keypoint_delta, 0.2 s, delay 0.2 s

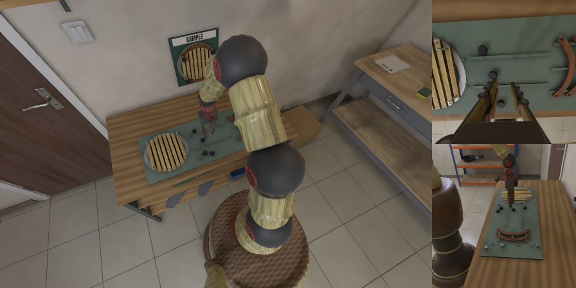R -39 841 573, -1 100 1, 92 1 38, 29. Camera 938, 0 86 51, 100 0 0

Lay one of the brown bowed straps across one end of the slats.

R593501548502500501502499501
